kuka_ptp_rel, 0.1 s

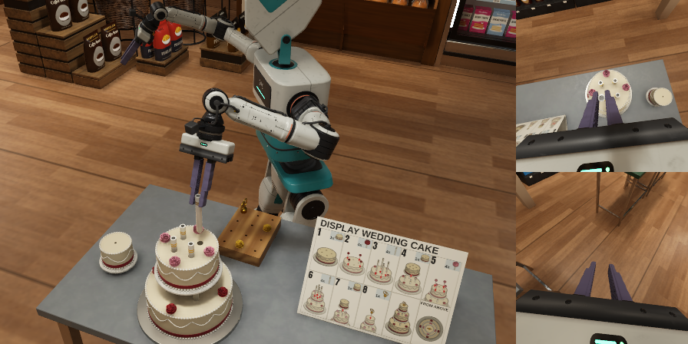R joints 105 71 -83 83 80 -74 19, 602 -506 1155, 62 -7 -78, -12 -99 0, 30. L joints 137 68 -113 84 82 -102 60, 484 550 1196, 26 32 -91, 78 -62 0, 15. Torso joints 393. Base. Camera 637 1495 1979, -25 -77 -59, -96 29 4

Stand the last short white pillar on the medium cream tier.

L: PTP_REL {A1 -0.92, A2 0.52, A3 -0.09, A4 0.44, A5 -0.14, A6 0.68, A7 0.96}
L: GRIP(9.0)
